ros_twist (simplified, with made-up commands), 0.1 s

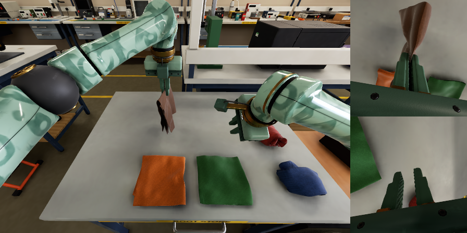R 484 -188 952, 47 0 -88, 88 0 47, 18. L 614 35 1002, 4 0 -100, -4 -100 0, 3. Base. Head 0 43. Camera 198 -1 1268, 73 0 -68, 0 -100 0

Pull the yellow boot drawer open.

right_twist: {linear: {x: 0.000, y: 0.000, z: 0.000}, angular: {x: 0.00, y: 0.00, z: 0.00}}
right_gripper: {position: 0.018}
left_twist: {linear: {x: -0.027, y: 0.101, z: 0.070}, angular: {x: 0.00, y: 0.08, z: 0.08}}
left_gripper: {position: 0.000}
cmd_vel: {linear: {x: 0.000, y: 0.000}, angular: {z: 0.00}}
head: {pan: 0.00, tilt: 0.00}
